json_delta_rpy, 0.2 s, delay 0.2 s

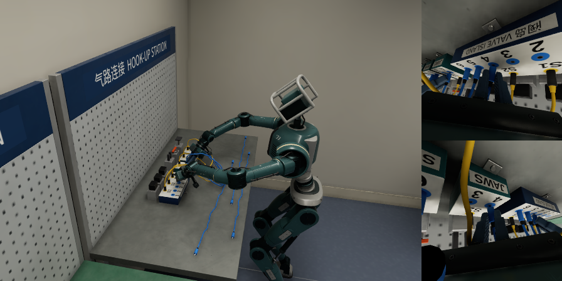R 641 -21 76, 50 48 -72, -71 70 -3, 12. L 641 163 76, 49 -49 -72, 71 71 0, 12. Base. Camera 183 1665 1101, 17 -88 -44, -98 -20 3

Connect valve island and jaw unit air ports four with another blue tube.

{"right": {"position": {"x": -0.8, "y": -1.2, "z": -8.1}, "rotation": {"roll": -0.4, "pitch": 0.5, "yaw": 0.0}, "grip": 0.00}, "left": {"position": {"x": -0.8, "y": 1.2, "z": -7.6}, "rotation": {"roll": 0.3, "pitch": 0.5, "yaw": 0.1}, "grip": 0.00}}
